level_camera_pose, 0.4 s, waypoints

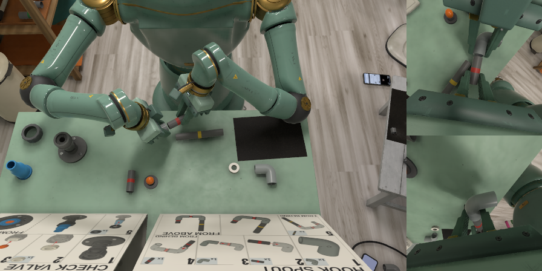R -140 807 388, 35 92 20, -50 0 86, 26. L -84 802 420, -39 89 -23, -49 1 87, 19. Base. Camera 867, -3 91 41, 100 3 0
R465702347535592520450500586026 L479700355461589477451501587019 B500500500

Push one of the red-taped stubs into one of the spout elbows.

R465702347535592520450500586016 L478701354461589477451501587000
